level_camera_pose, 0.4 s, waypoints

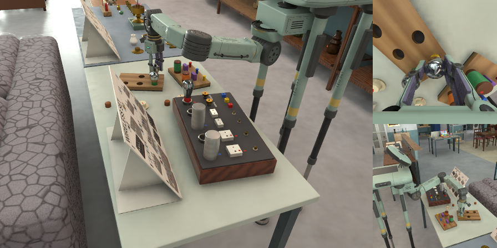R -129 658 1328, 0 100 0, 60 0 80, 41. Base. Camera 727, 2 60 80, 100 -3 0
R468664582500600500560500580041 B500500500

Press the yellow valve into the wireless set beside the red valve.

R469649580500600500560500580031
